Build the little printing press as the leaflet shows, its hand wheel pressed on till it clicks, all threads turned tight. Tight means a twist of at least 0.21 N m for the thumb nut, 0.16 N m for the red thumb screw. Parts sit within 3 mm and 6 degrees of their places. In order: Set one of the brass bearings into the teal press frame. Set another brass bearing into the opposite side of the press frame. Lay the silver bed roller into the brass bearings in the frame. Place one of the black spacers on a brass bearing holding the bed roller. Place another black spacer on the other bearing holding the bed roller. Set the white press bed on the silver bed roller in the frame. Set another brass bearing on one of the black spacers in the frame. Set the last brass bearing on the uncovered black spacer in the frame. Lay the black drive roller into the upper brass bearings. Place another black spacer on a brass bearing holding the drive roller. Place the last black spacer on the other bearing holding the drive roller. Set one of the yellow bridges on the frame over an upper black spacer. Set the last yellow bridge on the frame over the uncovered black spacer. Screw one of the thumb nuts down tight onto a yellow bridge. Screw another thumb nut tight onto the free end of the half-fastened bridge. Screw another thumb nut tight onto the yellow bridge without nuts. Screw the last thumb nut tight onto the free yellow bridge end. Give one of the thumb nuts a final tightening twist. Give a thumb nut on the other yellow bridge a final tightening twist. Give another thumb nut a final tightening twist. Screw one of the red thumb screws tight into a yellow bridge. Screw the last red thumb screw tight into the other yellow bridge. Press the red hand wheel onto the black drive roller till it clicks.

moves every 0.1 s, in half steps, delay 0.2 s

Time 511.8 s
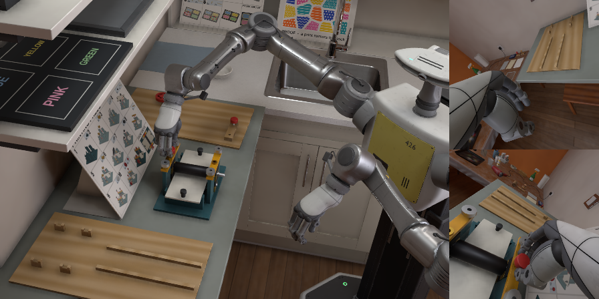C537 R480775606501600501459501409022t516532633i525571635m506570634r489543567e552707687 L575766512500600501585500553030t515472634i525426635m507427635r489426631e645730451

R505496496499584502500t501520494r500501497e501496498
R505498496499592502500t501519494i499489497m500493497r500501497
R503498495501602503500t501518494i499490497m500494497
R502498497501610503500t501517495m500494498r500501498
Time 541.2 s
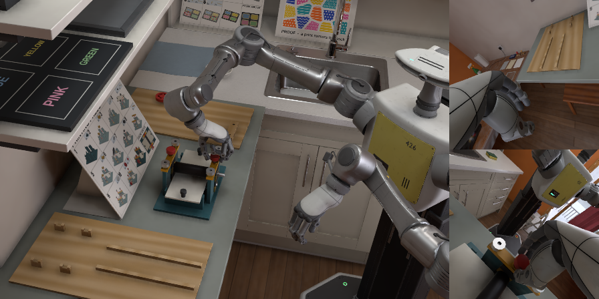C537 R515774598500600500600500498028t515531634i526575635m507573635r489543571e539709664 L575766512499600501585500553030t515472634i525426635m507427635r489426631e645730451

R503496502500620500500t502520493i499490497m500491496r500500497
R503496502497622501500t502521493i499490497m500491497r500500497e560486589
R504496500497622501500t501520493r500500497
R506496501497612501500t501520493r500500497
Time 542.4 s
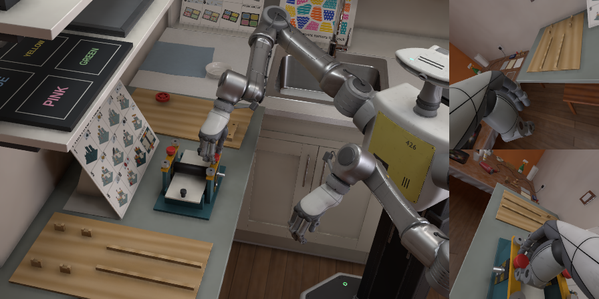C537 R515774599501600501439501421022t516532634i525571635m507569635r489545561e563707700 L575766512500600500585500553030t515472634i525426635m507427635r489426631e646730451

R501498494501618503500t500514496m500496498
R501498494501620503500t500516495e428480393
R501496494502620501500t501518494m500495498
R501496494503596502500t501520493i499493498m500494498
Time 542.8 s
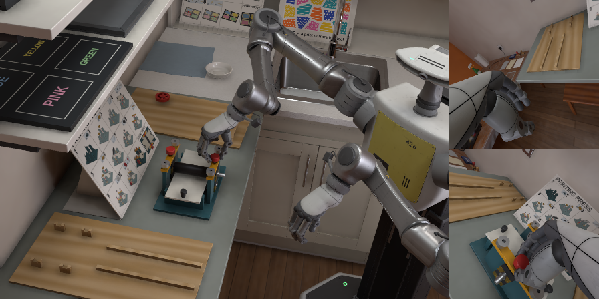C537 R516774598501600499401501489022t515531634i525570635m507568634r489546560e554706689 L575766512500600500585500553030t515472634i525426635m507427635r489426631e646730451

R500496496505562503500t501519494
R499496497503522502500t500508498i500497499m500497499
R499496497502486501500t500499500i500501500m500500499
R499496497500444500500m500501500
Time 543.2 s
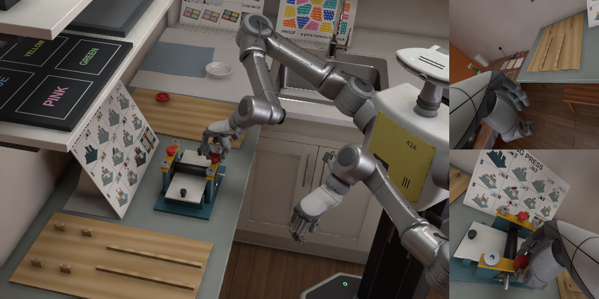C537 R516774598500600499416500555022t515531634i525570635m507568634r489546560e544702671 L575767512500600500585500553030t515472634i525426635m507427635r489426631e645730451

R501498498500406500500t500499500i500501500e542514580
R504498500500384500500i500501500m500501500
R505496503500378500500t500499500i500502500m500501500
R505496503497382501500t500498500i500503500m500503500
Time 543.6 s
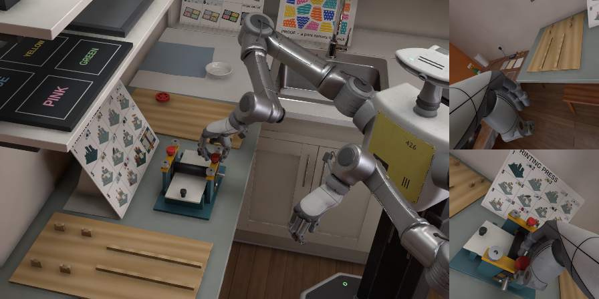C537 R515774597500600500402500522027t515528634i525571635m507570635r489546560e548704680 L575767512500600501585500553030t515472634i525426635m507427635r489426631e645730451

R503496502496386500500i500502500
R502496501496396500500t500498500r500500501
R499496502496406500500i500501500m500502500r500498505
R499496502497414501500r500497507
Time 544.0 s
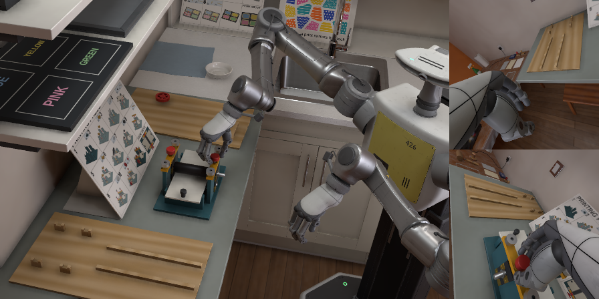C537 R516774598501600502415501448030t515527634i525574635m507573635r489546560e561707698 L575766512499600500585500553030t515472634i525426635m507427635r489426631e646730451

R500496500497416501500r500498507e485486479
R501496498498416499500i500501500m500501500r500499505
R502494497498414499500r500500504
R505496496501402498500i500501501m500501501
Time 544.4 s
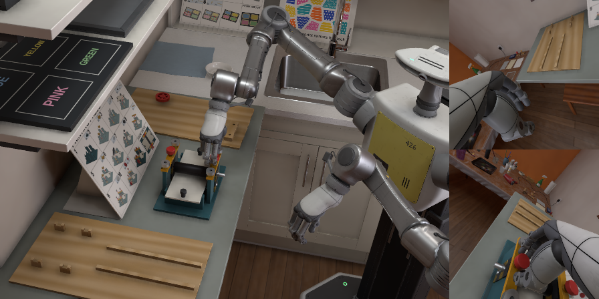C537 R515775599500600501475501403033t515526634i525575635m507575635r489543567e562706698 L575767512500600500585500553030t515472634i525426635m507427635r489426631e646730451

R505494496501388498500
R503496495499380497500
R503496495499378497500i500499500m500499500
R505496496502378497500t501504501i500495500m500495500
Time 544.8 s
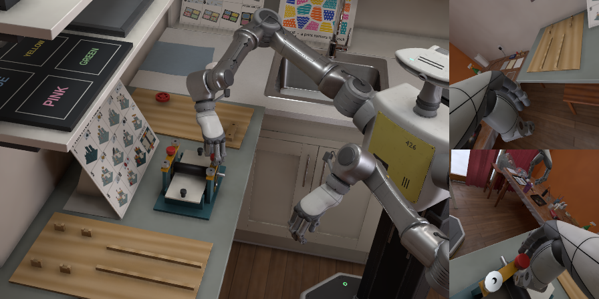C537 R515774599498600500545501411035t514526634i525576636m507576636r489543571e553706687 L575766512499600500585500553030t515472634i525426635m507427635r489426631e645730451

R505496496504380498500i500494500m500494500
R504498498503406499500t501505500i500494500m500494500e462508417
R506498499503442499500i500498499m500499499
R504496500503484499500t500507498i499495498m500497498r500500498
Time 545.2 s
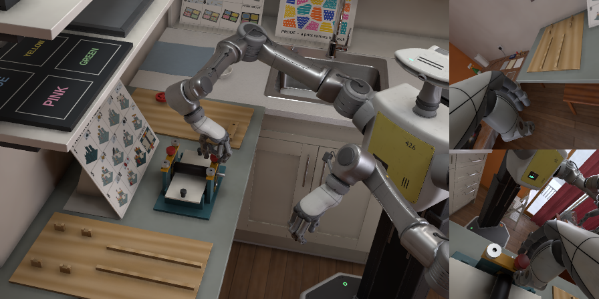C537 R515774598499600499598500478028t515528635i526573636m506572636r489543571e540710669 L575767512500600500585500553030t515472634i525426635m507427635r489426631e645730451

R503498502503518499500t501512496i499493497m500495497r500500497
R503498502502560501500t501518494i499491497m500493497r500500497
R503498502500596500500t501519494i499490498m500492497r500500497
R503498502500616500500t501520493i498489497m500491497r500500497e543488582
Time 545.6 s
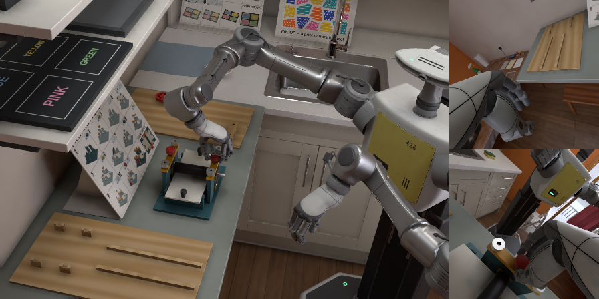C537 R515774598500600500600500496023t515532634i526571635m506570634r489543569e539710664 L575766512500600501585500553030t515472634i525426635m507427635r489426631e645730451

R505496503500620500500t501520493r500500497
R504498500497622501500t501520493i498489497r500501497
R504498500497620501500t501520493r500501497
R504498500499610502500t501520493r500501497e559488568
